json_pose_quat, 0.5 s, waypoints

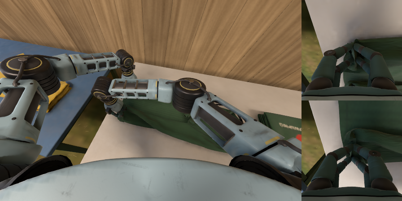R 363 179 21, 1 -1 -100, -26 -97 0, 0, tips 19 -1 131, 19 8 132, -19 6 133, -19 -8 133. L 537 125 20, 0 0 -100, -26 -97 0, 0, tips 19 10 131, 19 -5 132, -19 1 130, -19 17 130. Base. Head 0 58. Camera 122 1 539, 53 0 -85, 0 -100 0
{"right": {"position": [0.363, 0.179, 0.021], "rotation": [0.002, 0.991, -0.131, 0.004], "gripper": 0.000, "thumb": [0.019, -0.001, 0.131], "index": [0.019, 0.008, 0.132], "middle": [-0.019, 0.006, 0.133], "ring": [-0.019, -0.008, 0.133]}, "left": {"position": [0.537, 0.125, 0.020], "rotation": [0.001, 0.991, -0.131, 0.000], "gripper": 0.000, "thumb": [0.019, 0.010, 0.131], "index": [0.019, -0.005, 0.132], "middle": [-0.019, 0.001, 0.130], "ring": [-0.019, 0.017, 0.130]}, "base": [0.000, 0.000, 0.000], "head": [0.001, 1.013]}

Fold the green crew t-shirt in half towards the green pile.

{"right": {"position": [0.351, 0.146, 0.061], "rotation": [0.002, 0.991, -0.131, 0.002], "thumb": [0.019, 0.028, 0.109], "index": [0.019, -0.035, 0.095], "middle": [-0.019, -0.039, 0.093], "ring": [-0.019, 0.037, 0.094]}, "left": {"position": [0.528, 0.094, 0.060], "rotation": [0.000, 0.991, -0.131, 0.000], "thumb": [0.019, -0.020, 0.111], "index": [0.019, 0.036, 0.095], "middle": [-0.019, 0.036, 0.096], "ring": [-0.019, -0.023, 0.103]}, "head": [0.000, 1.011]}
